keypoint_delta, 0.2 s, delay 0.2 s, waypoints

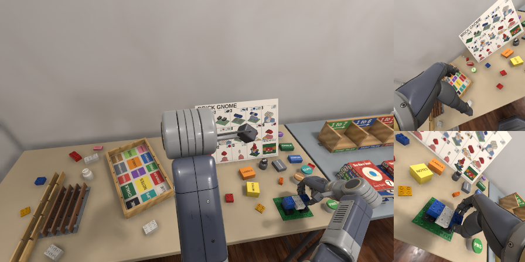R 428 691 403, -1 100 0, -16 0 99, 26, tips 15 24 124, 23 66 125, 6 66 126, -10 43 56, -22 42 51. L -14 379 311, 0 100 0, 15 0 -99, 96, tips 15 12 123, 21 -106 124, 4 -106 125, -13 -107 122, -28 -104 102. Base. Camera 760, 0 65 76, 100 0 0

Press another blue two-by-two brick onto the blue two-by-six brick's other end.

R497510498500499515506499484t504539484i498481493m500481491r500499501l501499501 L500500501501501500501500500 B500500500
